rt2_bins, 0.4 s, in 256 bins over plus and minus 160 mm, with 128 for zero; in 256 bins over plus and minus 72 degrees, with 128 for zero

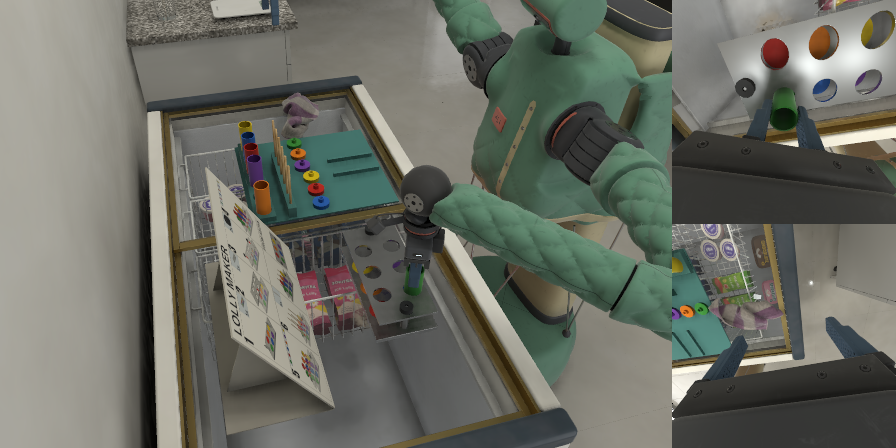R 632 -554 273, 0 0 -100, 0 -100 0, 110. L 578 360 91, 0 0 -100, -48 -88 0, 33. Base. Camera 967 1026 906, -24 -70 -67, -95 32 0

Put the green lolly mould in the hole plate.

0 128 128 128 128 128 128 0 128 128 119 128 128 128 200 128 128 128
